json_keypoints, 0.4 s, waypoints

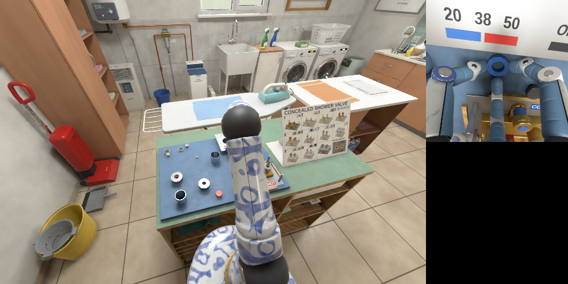R 553 -141 34, 0 0 -100, -39 -92 0, 28, tips 0 -24 146, 22 14 146, -14 8 145. Base. Camera 20 130 685, 71 -18 -68, -25 -97 0
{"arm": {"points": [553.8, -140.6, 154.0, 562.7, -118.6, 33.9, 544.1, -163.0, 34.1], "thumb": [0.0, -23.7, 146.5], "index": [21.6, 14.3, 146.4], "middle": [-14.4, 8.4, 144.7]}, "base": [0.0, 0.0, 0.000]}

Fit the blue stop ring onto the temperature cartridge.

{"arm": {"points": [551.9, -136.9, 171.3, 559.1, -122.4, 51.3, 543.7, -151.7, 51.4], "thumb": [0.0, -20.7, 145.1], "index": [18.1, 8.8, 144.5], "middle": [-15.4, 9.1, 144.7]}, "base": [0.1, 0.0, 0.000]}
